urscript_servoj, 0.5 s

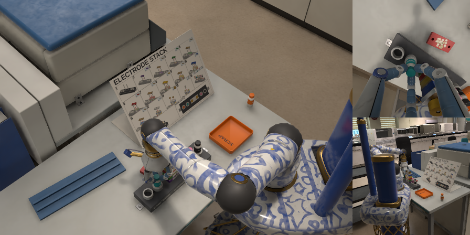R joints -56 67 -86 119 71 76 75, 451 -23 949, 0 0 -100, -71 -71 1, 16, tips 0 -17 146, 13 8 146, -13 8 147. Torso joints 577. Base. Camera 445 692 2111, -5 -64 -77, -100 8 0
servoj([-0.9721, 1.1629, -1.5040, 2.0790, 1.2324, 1.3213, 1.3069])
rq_move(227)
set_thumb([0.000, -0.017, 0.146])
set_index([0.013, 0.008, 0.146])
set_middle([-0.013, 0.008, 0.147])
set_torso([0.577])
set_base([0.000, 0.000, 0.0000])

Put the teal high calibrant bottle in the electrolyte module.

servoj([-0.9735, 1.1637, -1.5018, 2.0807, 1.2351, 1.3190, 1.3068])
rq_move(213)
set_thumb([0.000, -0.022, 0.147])
set_index([0.016, 0.009, 0.147])
set_middle([-0.017, 0.009, 0.147])
